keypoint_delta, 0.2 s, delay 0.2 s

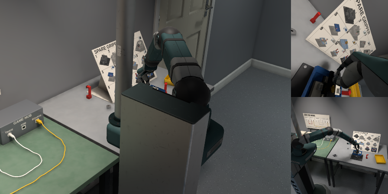R 55 909 1761, 25 95 16, -51 -1 86, 8, tips 14 31 124, 15 64 125, 7 44 67. Base. Camera 1017, 3 49 87, 100 -6 0

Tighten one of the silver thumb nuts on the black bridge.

R519495515458509476475509466t502509498i502491497m500500497 B500500500
